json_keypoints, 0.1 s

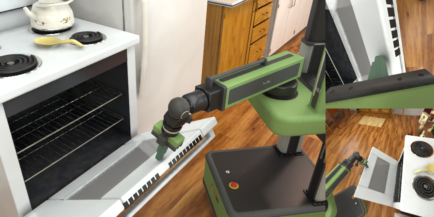R 595 205 628, 22 -22 -95, -67 68 -31, 0. Camera 736 1192 1451, -13 -84 -52, -99 15 1
{"arm": {"points": [568.7, 231.4, 741.6, 601.5, 198.0, 630.6, 588.1, 211.6, 624.4]}}

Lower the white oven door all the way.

{"arm": {"points": [569.7, 231.2, 715.1, 603.2, 197.0, 604.5, 587.9, 212.5, 597.4]}}
